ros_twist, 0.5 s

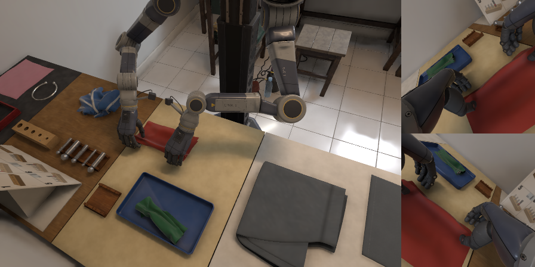R 503 -173 20, 0 11 -99, 98 18 2, 34, tips 15 22 125, 21 70 126, 4 71 125, -13 71 122, -28 73 109. L 502 -1 20, 0 -10 -99, -99 16 -2, 33, tips 15 -23 124, 21 -71 125, 4 -71 125, -13 -70 122, -27 -74 109. Base. Camera 851 358 800, -49 -33 -81, -45 89 -9

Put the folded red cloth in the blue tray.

right_twist: {linear: {x: -0.010, y: -0.002, z: -0.014}, angular: {x: 0.00, y: 0.00, z: 0.01}}
right_gripper: {position: 0.016}
right_thumb: {thumb_x: 0.000, thumb_y: 0.012, thumb_z: 0.000}
right_index: {index_x: 0.000, index_y: -0.018, index_z: 0.001}
right_middle: {middle_x: 0.000, middle_y: -0.017, middle_z: 0.000}
right_ring: {ring_x: 0.000, ring_y: -0.017, ring_z: 0.000}
right_little: {little_x: 0.000, little_y: -0.017, little_z: 0.000}
left_twist: {linear: {x: -0.011, y: 0.003, z: -0.016}, angular: {x: 0.00, y: -0.01, z: 0.01}}
left_gripper: {position: 0.022}
left_thumb: {thumb_x: 0.000, thumb_y: -0.009, thumb_z: 0.001}
left_index: {index_x: 0.000, index_y: 0.009, index_z: 0.001}
left_middle: {middle_x: -0.001, middle_y: 0.013, middle_z: 0.000}
left_ring: {ring_x: 0.000, ring_y: 0.018, ring_z: -0.001}
left_little: {little_x: 0.000, little_y: 0.014, little_z: 0.000}
cmd_vel: {linear: {x: 0.000, y: 0.000}, angular: {z: 0.000}}
